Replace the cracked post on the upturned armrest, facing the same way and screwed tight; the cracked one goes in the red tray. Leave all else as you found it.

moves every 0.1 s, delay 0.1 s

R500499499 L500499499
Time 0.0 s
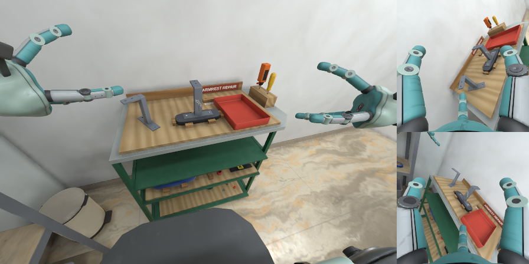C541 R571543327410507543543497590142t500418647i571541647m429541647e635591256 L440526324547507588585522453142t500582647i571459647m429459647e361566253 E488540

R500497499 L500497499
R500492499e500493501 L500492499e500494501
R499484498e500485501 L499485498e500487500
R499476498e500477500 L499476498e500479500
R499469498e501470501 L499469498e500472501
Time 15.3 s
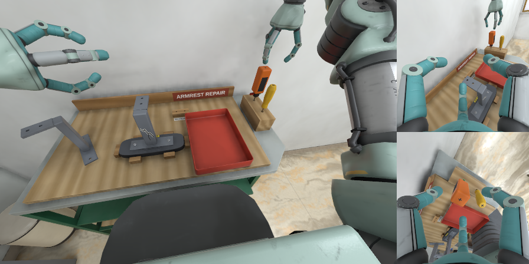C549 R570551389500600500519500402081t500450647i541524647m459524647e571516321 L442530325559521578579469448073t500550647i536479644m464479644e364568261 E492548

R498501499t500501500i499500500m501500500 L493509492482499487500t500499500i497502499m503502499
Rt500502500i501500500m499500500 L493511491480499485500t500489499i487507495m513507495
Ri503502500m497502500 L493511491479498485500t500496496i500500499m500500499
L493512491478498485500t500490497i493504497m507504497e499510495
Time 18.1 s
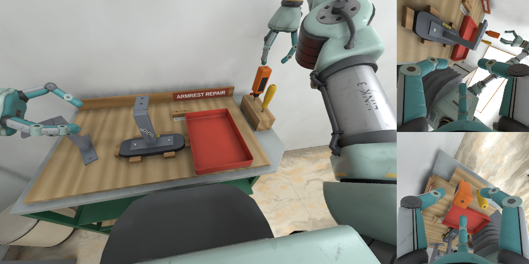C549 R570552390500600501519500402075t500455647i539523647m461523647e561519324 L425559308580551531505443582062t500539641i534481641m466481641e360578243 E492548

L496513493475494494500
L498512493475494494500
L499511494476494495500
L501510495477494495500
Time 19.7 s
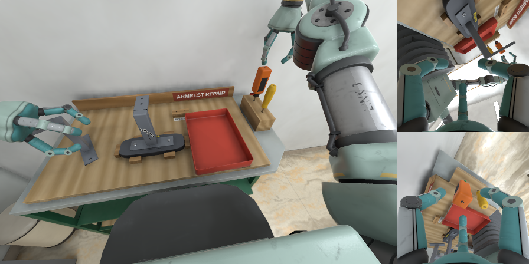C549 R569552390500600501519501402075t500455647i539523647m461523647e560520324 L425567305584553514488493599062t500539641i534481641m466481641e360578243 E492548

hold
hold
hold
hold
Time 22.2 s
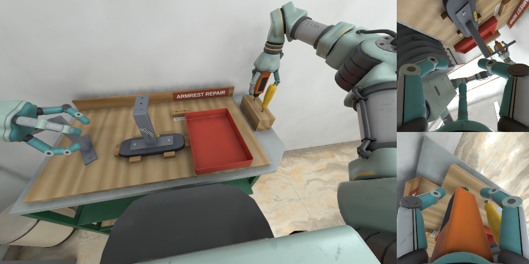C549 R566583386500600501519501402075t500455647i539523647m461523647e591531320 L425567305584553514488493599062t500539641i534481641m466481641e360578243 E492548

hold
hold
hold
Rt500503500i498499500m502499500
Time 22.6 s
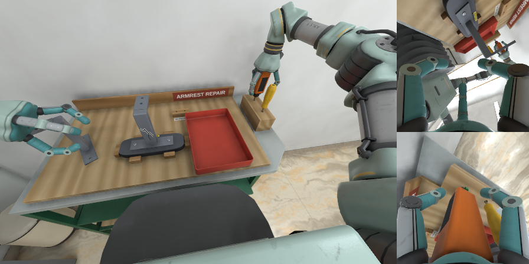C549 R566583386500600501519501402075t500455647i539523647m461523647e591531320 L425567305584553514488493599062t500539641i534481641m466481641e360578243 E492548

Rt500505500i496497500m504497500
Rt500505500
Rt500505500i496497500m504497500
Rt500505500i496498500m504498500
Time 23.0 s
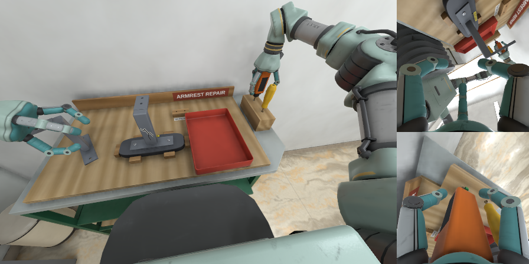C549 R566583386500600501519501402067t500459647i536521647m464521647e591531320 L425567305584553514488493599062t500539641i534481641m466481641e360578243 E492548

Rt500505500i496498500m504498500
Rt500506500i496498500m504498500
Rt500505500i496498500m504498500
Rt500505500i496498500m504498500
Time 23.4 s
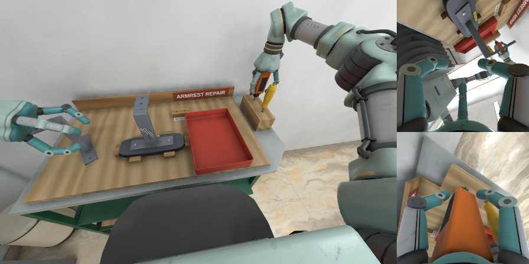C549 R566583386500600501519501402057t500465647i532518647m468518647e591531320 L425567305584553514488493599062t500539641i534481641m466481641e360578243 E492548

Rt500505500i496498500m504498500
Rt500503500i499500500m504498500
Rt500500499m504497500
Rm504497500
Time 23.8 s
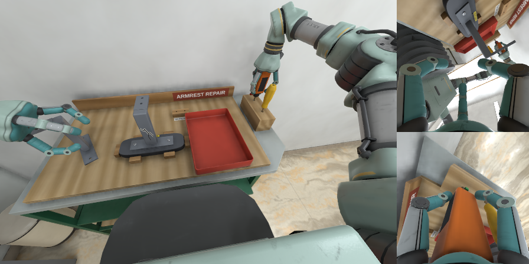C549 R566583386500600501519501402049t500469647i530517647m472516647e591531320 L425567305584553514488493599062t500539641i534481641m466481641e360578243 E492548

Rm504497500
Rm505498500
Rt500510497i487492495m512494495
Rt500523491i472483486m526485485
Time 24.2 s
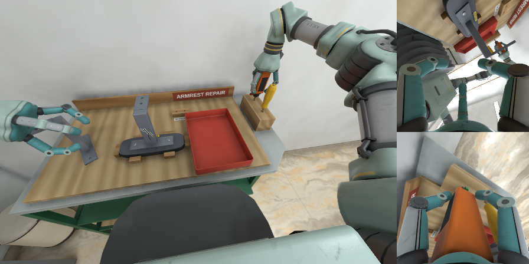C549 R566583386500600501519501402048t500468646i530518647m475514647e591531320 L425567305584553514488493599062t500539641i534481641m466481641e360578243 E492548

Rt500533484i460477475m537479473
Ri461478475m537480473
Ri461478475
hold
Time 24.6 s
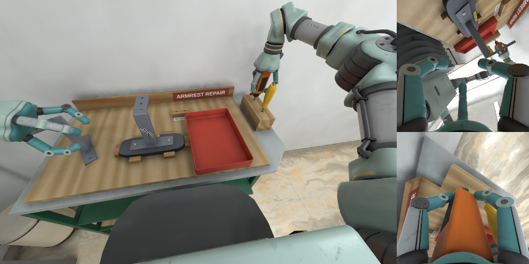C549 R566583386500600501519501402042t500471646i528516646m477512646e591531320 L425567305584553514488493599062t500539641i534481641m466481641e360578243 E492548

hold
hold
hold
hold
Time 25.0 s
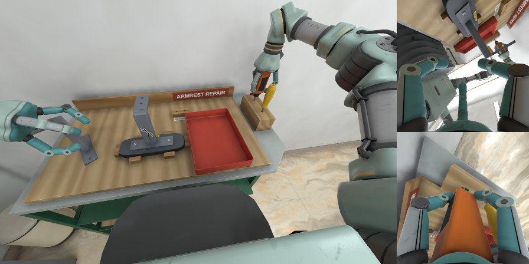C549 R566583386500600501519501402042t500471646i528515646m477512646e591531320 L425567305584553514488493599062t500539641i534481641m466481641e360578243 E492548

hold
hold
hold
hold
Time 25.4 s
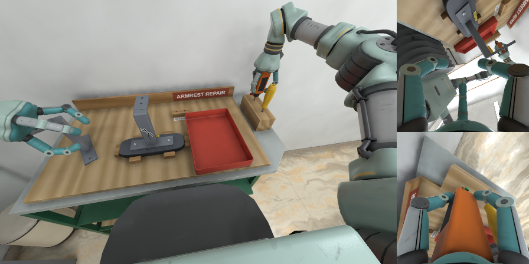C549 R566583386500600501519501402042t500471646i528515646m477512646e591531320 L425567305584553514488493599062t500539641i534481641m466481641e360578243 E492548

hold
hold
hold
hold
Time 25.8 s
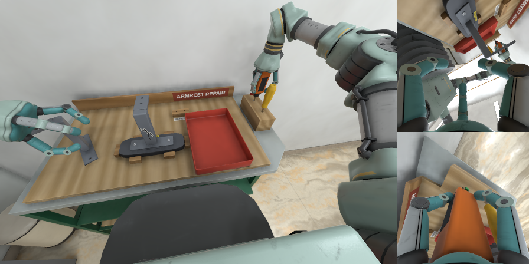C549 R566583386500600501519501402042t500471646i528515646m477512646e591531320 L425567305584553514488493599062t500539641i534481641m466481641e360578243 E492548

hold
hold
hold
hold
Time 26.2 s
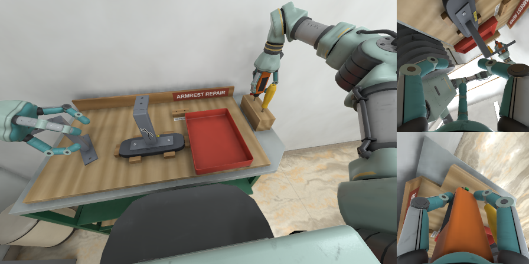C549 R566583386500600501519501402042t500471646i528515646m477512646e591531320 L425567305584553514488493599062t500539641i534481641m466481641e360578243 E492548

Ri461480475m537482474
hold
hold
hold
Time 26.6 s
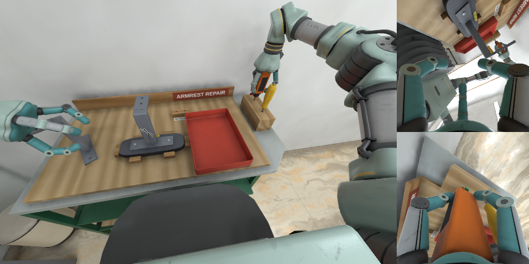C549 R566583387500600501519501402042t500471646i528516646m477512646e591531320 L425567305584553514488493599062t500539641i534481641m466481641e360578243 E492548

R501493498
R501485498
R500471498
R499457497
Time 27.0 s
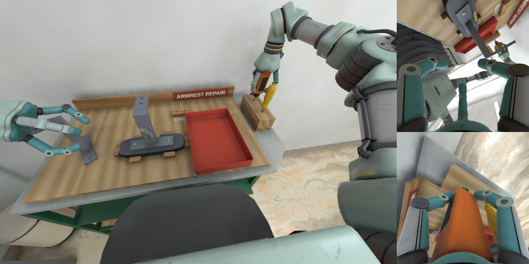C549 R566583386500600501519501402042t500471646i528516646m477512646e591531320 L425567305584553514488493599062t500539641i534481641m466481641e360578243 E492548

R495449495500501500500
R488447490
R472457481500502500500
R456470470499503500500
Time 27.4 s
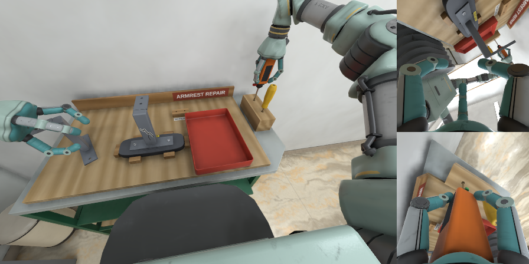C549 R565569386500600501518501402042t500472646i528516646m477512646e587523319 L425566304584553514488493599062t500539641i534481641m466481641e360578242 E492548

R444483462499504500500
R440491457500505500500
R439493455500505500500m538483473e497502502
R440495453500504500500e493503504
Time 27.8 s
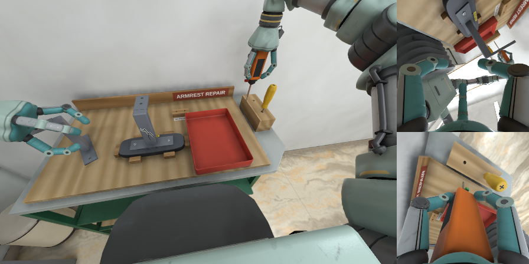C549 R550562376500600500515500401042t500472646i528516646m477512646e587518317 L425567305584553514488493599062t500539641i534481641m466481641e360578243 E492548

R441495452500504500500e488503506
R442495451500504500500e483500507
R443495451500504501500
R443494450499504501500
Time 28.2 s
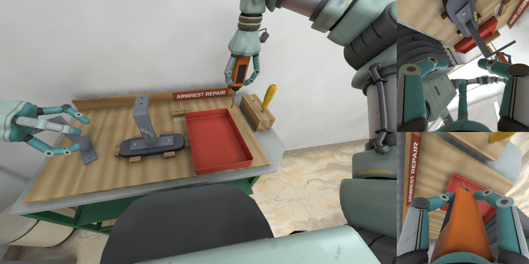C549 R531561362501600501510501401042t500472646i528516646m477513646e585518318 L425567305584553514488493599062t500539641i534481641m466481641e360578243 E492548

R444494450499504501500
R444493450499504501500
R443493451500504500500
R442493452500504500500
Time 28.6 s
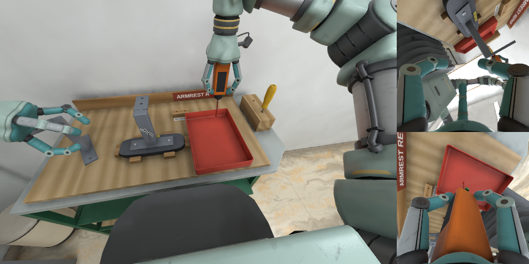C549 R513560347500600501506500400042t500472646i528516646m477513646e577518321 L425567305584553514488493599062t500539641i534481641m466481641e360578243 E492548

R441493453500504500500
R441493454500504501500
R439493457500504501500
R438493460500504501500
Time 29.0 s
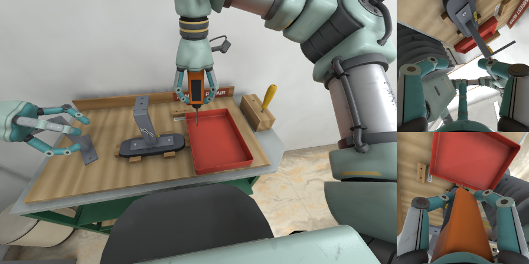C549 R495558333500600501502501400042t500472646i528516646m477513646e563517323 L425567305584553514488493599062t500539641i534481641m466481641e361578243 E492548

R435493463499504500500i460480475
R433494466499505500500
R431496470500505500500e429500488
R431498474500505501500
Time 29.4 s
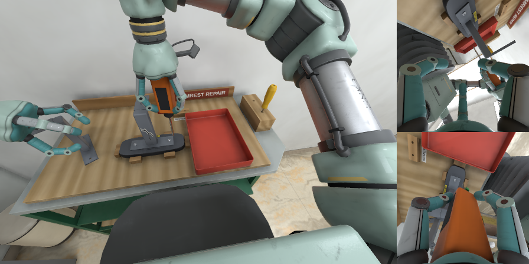C549 R475557321501600500497500400042t500472646i528516646m477513646e543515322 L425567305584553514488493599062t500539641i534481641m466481641e361578243 E492548

R434500479500504501500
R441502484500504501500
R454504489
R467506493501503501500
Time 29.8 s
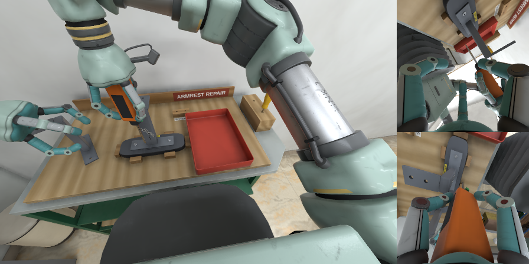C549 R454557314501600500492500400042t500472646i528516646m477513646e522515317 L425567305584553514488493599062t500539641i534481641m466481641e361578243 E492548

R482504496
hold
R499499498
hold
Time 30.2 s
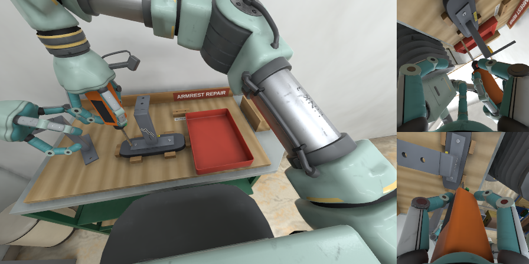C549 R446559313500600501490501401042t500472646i528516646m477513646e514516314 L425567305584553514488493599062t500539641i534481641m466481641e361578243 E492548

hold
hold
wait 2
R502497500
hold
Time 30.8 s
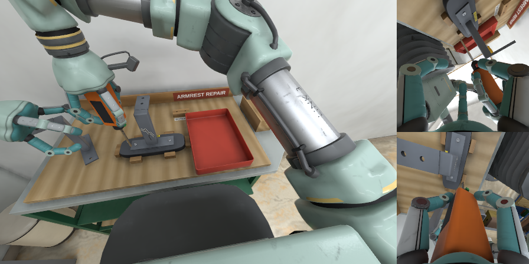C549 R445559312500600501490501401042t500472646i528516646m477513646e514516314 L425567305584553514488493599062t500539641i534481641m466481641e361578243 E492548

hold
Rt500528485i459480474m539483473
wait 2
L511499499
L520500499
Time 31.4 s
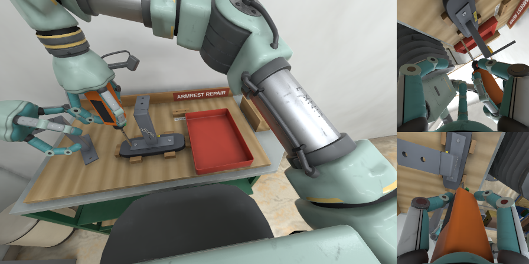C549 R445559313500600501490501401042t500472645i528516646m477513646e514516314 L425567305584553514488493599062t500539641i534481641m466481641e361578243 E492548

L531500498
L535500498e510514520
L532499497
L525498497
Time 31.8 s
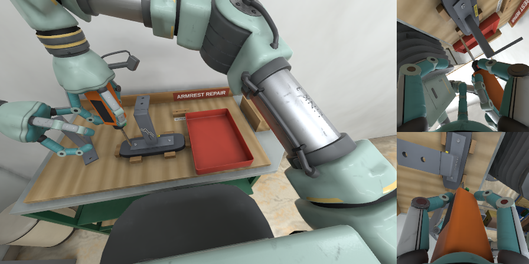C549 R445559313500600501490501401042t500472645i528516646m477513646e514516314 L434567305584553514488493599062t500539641i534481641m466481641e363581247 E492548

R501497499 L518498498
L513498498
L509499498
hold
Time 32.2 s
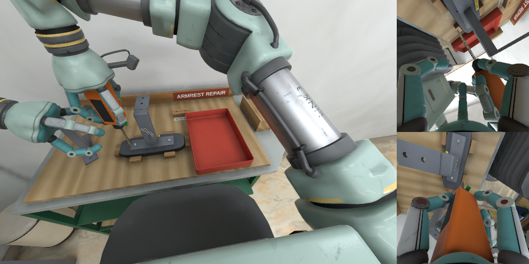C549 R445559313500600501490501401042t500472645i528516646m477513646e514516313 L439567304584553514488493599062t500539641i534481641m466481641e365583251 E492548

Lt500499500
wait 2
R502498499500496500500 L493498499i493504492m507504492
R502497499500493500500 L483498499500500501500i490506492m510506492
R502496499500487500500 L472499492502500506500i490506493m510506493
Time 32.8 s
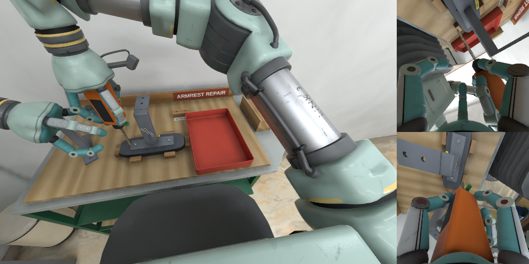C549 R445559313500600501490500400042t500472645i528516646m477513646e514516313 L439567304584553514488493599059t500539641i532481639m468481639e365583251 E492548

R502496499500482500500 L465498486503499512500i491505498m509505498
R501496499500478500500 L458493494505499518500i490506499m510506499
R501496498500475500500 L452486509505499522500t500492496i493504496m507504496
R500497498500474500500 L450479527505499523500t500497496i498501500m502501500
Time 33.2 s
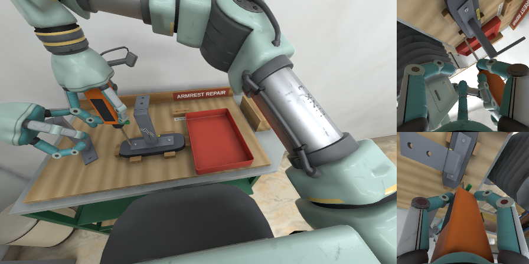C549 R445558313500600500507500400042t500472645i528516646m477513646e514515313 L429567302579560516488489599040t500538641i520488633m480488633e361576244 E492548

R500498499500473500500 L451475539505498522500t500489492i498501500m502501500
R499500500500473501500 L454472545505498522500t500488495i499501502m501501502
R498500500500473501500 L456470547505498522500t500488496
R498500501501474501500 L460469543505499521500
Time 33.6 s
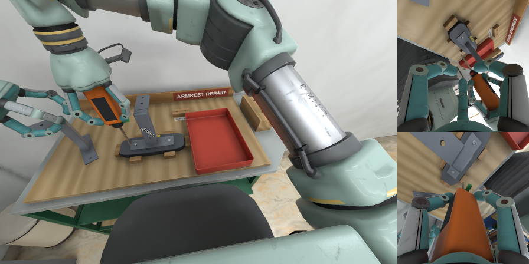C549 R445558313500600500534500406042t500472645i528516646m477513646e514514312 L413561312562575520491482598027t500528634i516491632m484491632e360562250 E492548

R499500502501474500500 L466471538505499520500t500495499
R500500503501474500500t500528486i458479473m539484473 L478480527505499516500t500496500
R500500504500473500500 L489489518504499513500t500498498i495503497m505503497
R500500504500474500500 Lt500492495i487507491m513507491
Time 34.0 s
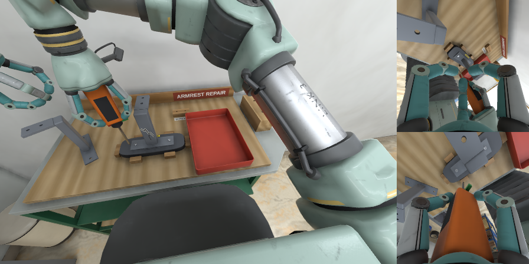C549 R444559314499600500559501420042t500472645i528516646m477513646e514513312 L401553325545586524495475597020t500519632i516491633m484491633e363549259 E492548

R500500505500473500500 L501499504t500499500i500499500m500499500
R500500505500474501500e497504501
R501500505500473501500 Lt500503503i507496505m493496505
R501501505500474501500
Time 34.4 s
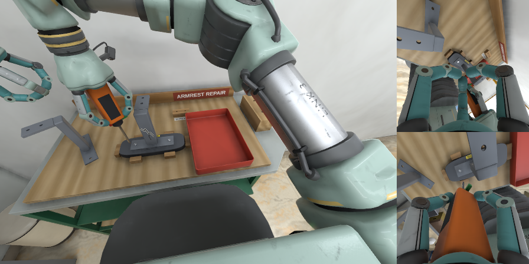C549 R443560315499600500580500440042t500472645i528516646m477513646e513513311 L400553327539588526496473596012t500516631i511493630m489493630e363546260 E492548

R501501505501474500500
R501501505501474500500
R502501505501473500500 L501498498
R502501505500473500500
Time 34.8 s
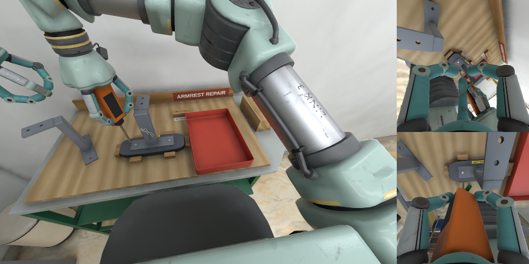C549 R443561317499600500593501464042t500472645i528516646m477513646e513514312 L400553328539588526496473596018t500517632i515491633m485492633e363547260 E492548

R502501506500473500500
R502501506500474500500
R502501506500474500500
R502501505500474500500
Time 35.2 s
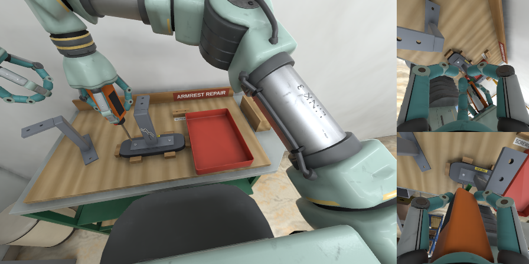C549 R443562319499600500600501492042t500472645i528516646m477513646e513514312 L400553327539588527496473596018t500517632i515491633m485492633e363547260 E492548

R502502504500474500500
R502503505500475501500
R502504507501478501500
R503508509500485501500
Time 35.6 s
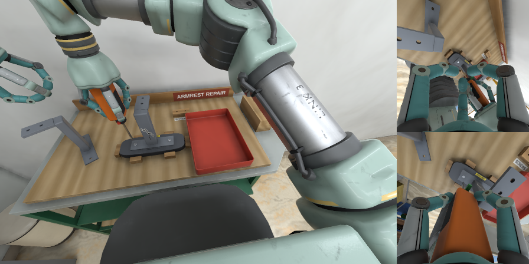C549 R443563321500600499598501520042t500472645i528516646m477513646e513514312 L400553327539588527496473596018t500517632i515491633m485492633e363547260 E492548

R503511509
R503510506500497500500
Rt501527486i458480473
hold
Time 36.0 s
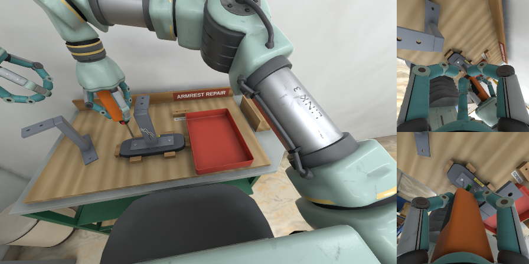C549 R444566324499600499594501533042t500472645i528516646m477513646e514516313 L399553327539588527496473596018t500517632i515491633m485492633e363547260 E492548

R502498499
hold
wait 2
R499502496
R496506493
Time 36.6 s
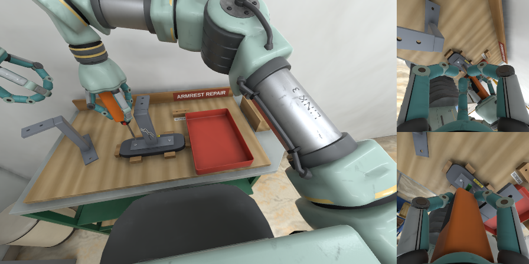C549 R444567325499600499594501533042t500472645i528516646m477513646e514516313 L399553327539588527496473596018t500517632i515491633m485492633e363547260 E492548

R496508493i459480474
R497508495
R500506497
R501506498
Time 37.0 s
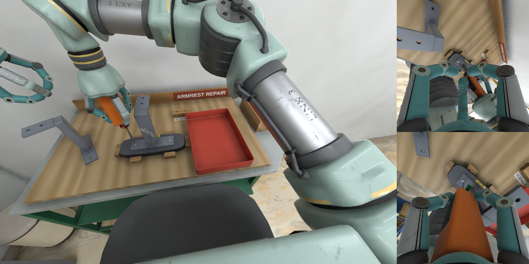C549 R442570323499600499594501533042t500472645i528516646m477513646e513518313 L400553327539588527496473596018t500517632i515491633m485492633e363547260 E492548

R502505498
R502504499
R502503499t501527487i458479473m540485473
R501504499
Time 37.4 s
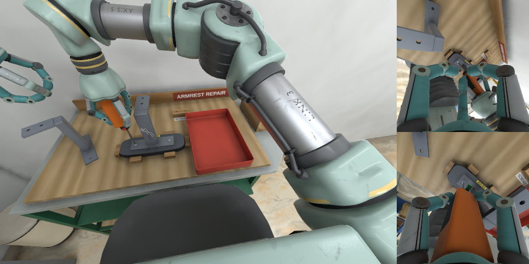C549 R442572323499600499594501533042t500472645i528516646m477513646e513519314 L400553327539588527496473596018t500517632i515491633m485492633e363547260 E492548

Ri459480474
R501504499
hold
hold
